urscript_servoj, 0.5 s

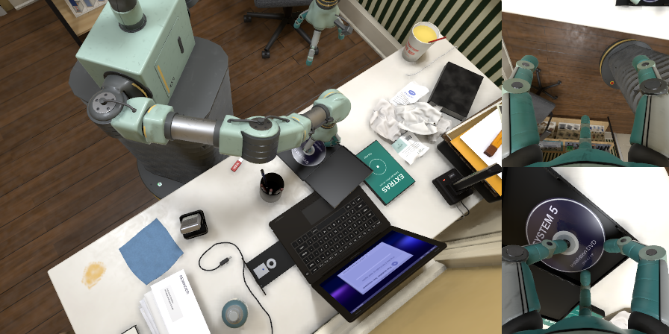R joints 95 -1 -120 63 -95 82 151, 562 16 14, -2 -4 -100, 43 90 -5, 60, tips 0 -38 139, 33 19 139, -33 19 139. L joints 105 48 -86 106 -121 126 -74, 464 247 233, 0 0 -100, 0 -100 0, 142, tips 0 82 147, 71 -41 147, -71 -41 147. Torso joints 255. Base. Camera 490 -482 1065, -10 31 -95, 95 30 -1
servoj([1.6544, -0.0247, -2.0881, 1.0965, -1.6544, 1.4230, 2.6361]) # right
rq_move(147) # right
set_thumb([0.000, -0.038, 0.139]) # right
set_index([0.033, 0.019, 0.139]) # right
set_middle([-0.033, 0.019, 0.139]) # right
servoj([1.8310, 0.8302, -1.5064, 1.8521, -2.1076, 2.2014, -1.2966]) # left
rq_move(0) # left
set_thumb([0.000, 0.082, 0.147]) # left
set_index([0.071, -0.041, 0.147]) # left
set_middle([-0.071, -0.041, 0.147]) # left
set_torso([0.255])
set_base([0.000, 0.000, 0.0000])

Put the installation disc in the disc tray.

servoj([1.6605, 0.0960, -2.0294, 1.2737, -1.6942, 1.2734, 2.7669]) # right
rq_move(146) # right
set_index([0.033, 0.019, 0.140]) # right
set_base([0.000, 0.000, 0.0002])
